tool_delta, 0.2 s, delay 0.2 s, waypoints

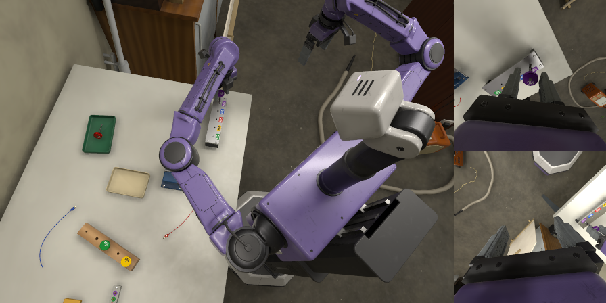R 331 680 638, 0 100 0, -75 0 -66, 94. L 35 841 575, 0 100 0, 81 0 58, 40. Base. Camera 949, 7 92 38, 100 -7 0

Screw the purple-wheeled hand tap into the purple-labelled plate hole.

R500501500 L500499500500500378500 B500500500
